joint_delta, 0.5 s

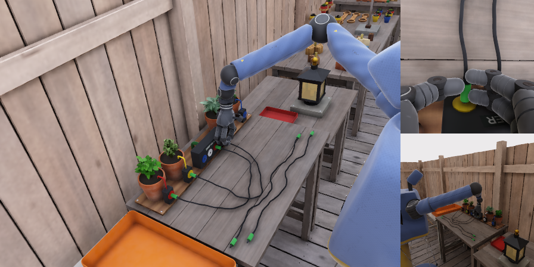R joints 112 25 -120 94 -60 25 59, 812 -66 905, -7 18 -98, -19 96 19, 2, tips 0 -15 160, 15 7 162, -15 12 161. Torso joints 609. Base. Camera -112 859 1913, 63 -52 -58, -70 -71 -12

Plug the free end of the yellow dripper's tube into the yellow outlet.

R498484492466501519448498t500529478i500474481m500476484 B500500500
